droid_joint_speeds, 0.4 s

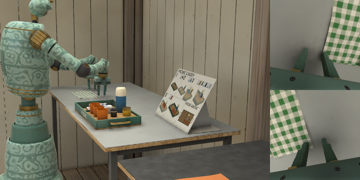R joints 56 20 -61 81 91 -109 -5, 496 -90 26, -3 13 -99, 100 0 -3, 34. L joints 44 19 -39 83 87 -124 -12, 498 149 25, -4 -14 -99, -100 2 4, 35. Torso joints 340. Base. Camera -322 -2605 556, 39 90 -19, 92 -39 0

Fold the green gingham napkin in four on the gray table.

[0.04, 0.05, 0.00, 0.14, 0.02, -0.04, 0.09, 0.69, 0.03, 0.04, 0.00, 0.12, 0.07, -0.05, 0.09, 0.68, 0.000, 0.000, 0.000, 0.000]
